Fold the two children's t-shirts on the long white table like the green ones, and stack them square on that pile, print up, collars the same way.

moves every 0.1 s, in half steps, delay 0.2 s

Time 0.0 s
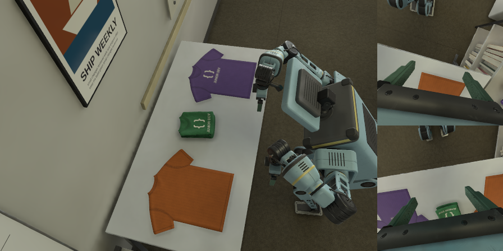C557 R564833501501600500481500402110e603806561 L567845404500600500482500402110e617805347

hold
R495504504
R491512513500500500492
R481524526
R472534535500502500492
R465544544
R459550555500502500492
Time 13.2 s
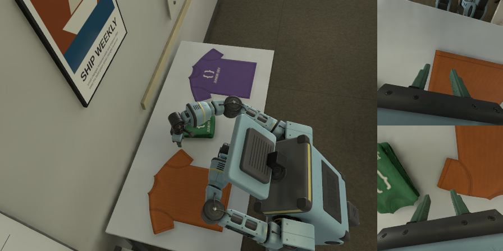C557 R455883474501600500475500403046e527836497 L518891431500600500474500403046e496837357

hold
hold
hold
R497512494500500500497 L500508500500500500497
R493526487500500500495 L501516498
R491542484 L501526498500500500497
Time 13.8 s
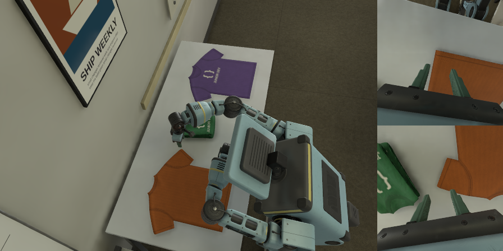C557 R455883474501600500475500403045e527836497 L518891431500600500474500403046e496837357

R492550482500500500496 L499532497500500500494
R494556485 L501536498
R495558493501502503500 L500538500
R496558498 L500540500
R498556499500500500497 L500538500502500501497
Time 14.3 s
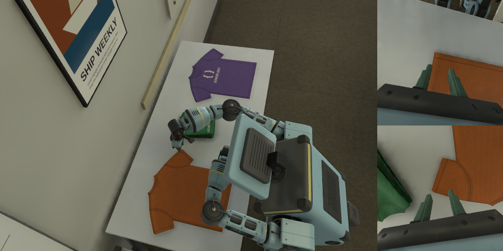C557 R453894470501600500475500403037e525841496 L518899431500600500474500403037e495841357

R500548500 L500532500
R500534500 L500524500
R500518500
L500504500
hold
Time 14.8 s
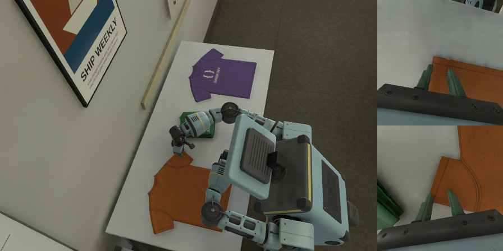C557 R453908470500600500475500403034e524848496 L518908431500600500474500403034e494847358

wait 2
R500504500 L500502500
R500506500 L500504500
R500508500 L500506500
R500506500 L500506500
R500506500 L500506500
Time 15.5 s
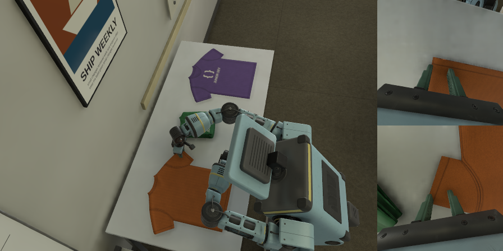C557 R453909470500600500475500403034e524849496 L518909431500600500474500403034e494847357

R500506500 L500506500
R500506500 L500506500
R500506500 L500506500
R500508500 L500506500
R500508500
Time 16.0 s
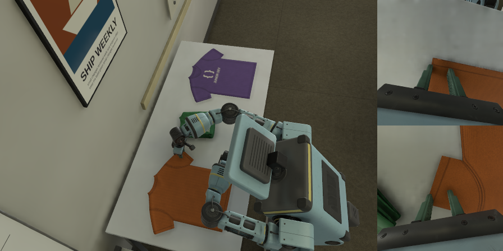C557 R453910470500600500475500403034e524850496 L518910431500600500474500403034e494848358

R500508500
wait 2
R500508500500500500493 L500506500500500500493
R499508497 L499506497
R497506496498500499492 L499506497501500498490
R498506495 L497506496
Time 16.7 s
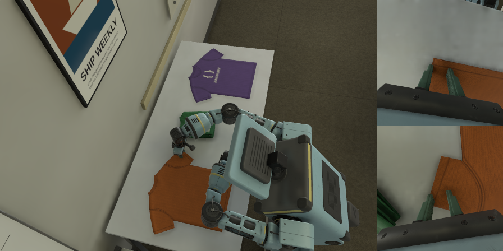C557 R453911469500600500475500403027e524850496 L518910431499600500474500403027e494848358

R498508495500500500496 L498506495501500498497
R498508495 L498506495
R498506495500500500494 L498506495500498500494
R498506495 L498506495
R498508495498500499496 L498506495500500500497
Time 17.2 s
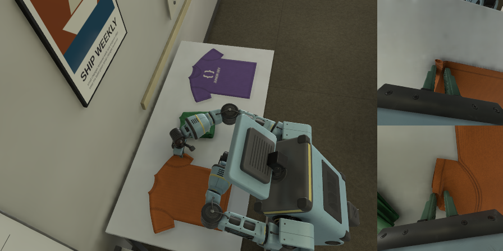C557 R453911468500600500474500403013e524850496 L518910430500600500475500403013e494848356

R497506494 L498506495
R498506495500500500497 L498506495498500499497
R498508495 L498506495
R497508496 L498506495
R498506495 L497506494
